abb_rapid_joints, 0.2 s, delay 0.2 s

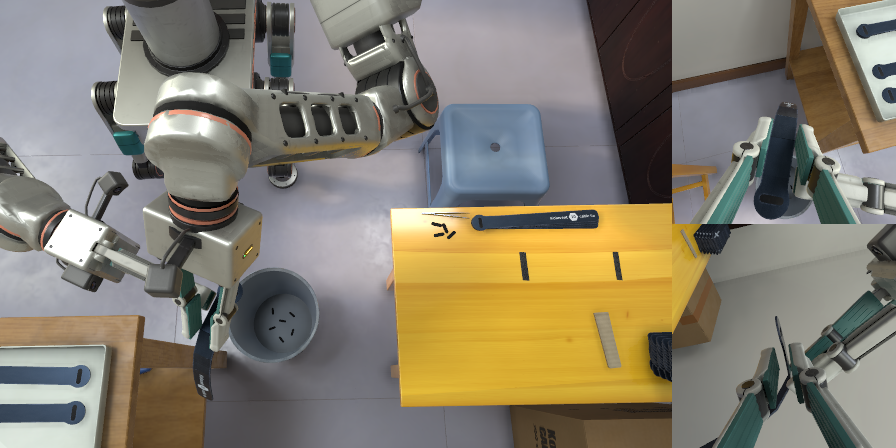R joints 50 6 -42 94 -123 34 -133, 664 159 885, 42 91 0, 0 0 100, 13. L joints 72 24 -34 109 90 -131 -112, 706 177 904, 55 -18 -82, -42 -91 -8, 25. Torso joints 160. Camera 756 334 1478, -29 0 -96, 2 100 0
T_ROB_R: MoveAbsJ [49.9,5.8,-42.4,94.2,-122.9,33.6,-133.0], vmax, fine, tool0;
T_ROB_R: g_MoveTo 13.0;
T_ROB_L: MoveAbsJ [72.2,24.2,-33.7,109.0,89.5,-131.4,-111.8], vmax, fine, tool0;
T_ROB_L: g_MoveTo 24.8;
Set_torso [160.4];

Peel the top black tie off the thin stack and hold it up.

T_ROB_R: MoveAbsJ [51.1,3.8,-43.0,91.5,-123.1,32.9,-133.2], vmax, fine, tool0;
T_ROB_L: MoveAbsJ [72.1,24.2,-33.7,109.1,89.3,-131.2,-111.9], vmax, fine, tool0;
T_ROB_L: g_MoveTo 21.3;
